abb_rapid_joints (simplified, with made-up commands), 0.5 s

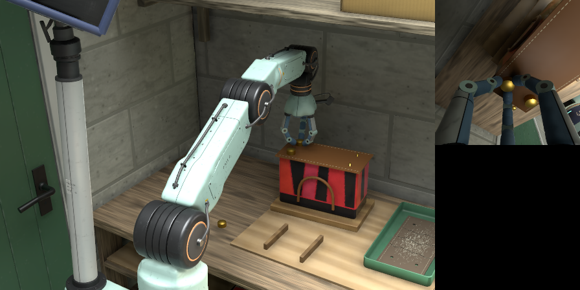R joints -6 54 37 0 84 170, 671 75 203, 0 1 -100, -96 -28 0, 21, tips 0 -19 146, 17 8 146, -15 9 145. Torso joints 308. Base. Camera -788 -693 990, 73 53 -44, 57 -82 -5
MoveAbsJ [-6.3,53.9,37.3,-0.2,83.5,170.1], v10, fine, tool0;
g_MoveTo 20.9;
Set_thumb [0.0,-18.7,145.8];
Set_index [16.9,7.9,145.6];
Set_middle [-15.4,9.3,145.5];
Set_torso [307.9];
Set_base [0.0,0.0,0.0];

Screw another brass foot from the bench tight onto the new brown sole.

MoveAbsJ [-6.3,53.8,36.4,-0.2,84.5,163.3], v10, fine, tool0;
g_MoveTo 7.9;
Set_thumb [0.0,-19.7,145.8];
Set_index [17.8,8.1,145.7];
Set_middle [-16.5,9.4,145.5];
